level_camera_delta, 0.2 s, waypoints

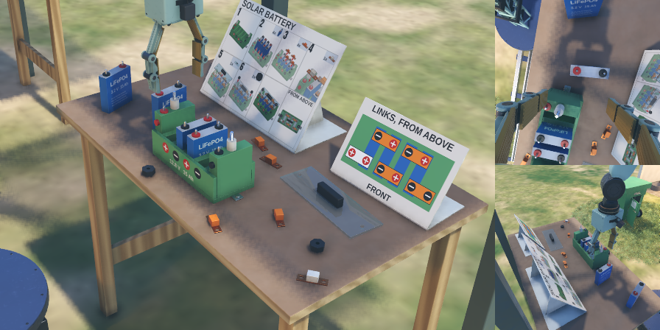R -153 808 1621, 1 100 -1, 72 0 69, 126. Base. Camera 1787, 2 55 84, 100 -3 0

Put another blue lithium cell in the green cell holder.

R483514537502497501500 B500500500
